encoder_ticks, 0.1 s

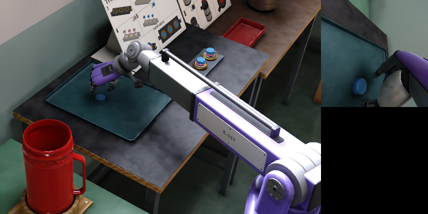R joints 39 85 189 32 -56 -91, 697 -420 46, 20 -37 -91, 84 54 -4, 23, tips 15 18 122, 15 77 123, 6 36 87, -8 32 78, -18 32 70. Torso joints 645. Base. Camera 246 951 1200, 13 -76 -64, -96 -25 10
2488,3018,189,2409,1414,1009,23,15,18,122,15,77,123,6,36,87,-8,32,78,-18,32,70,645,0,0,2048

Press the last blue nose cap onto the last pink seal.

2488,3012,189,2419,1418,998,23,15,18,122,15,77,123,6,37,86,-8,32,78,-18,33,71,645,0,0,2048
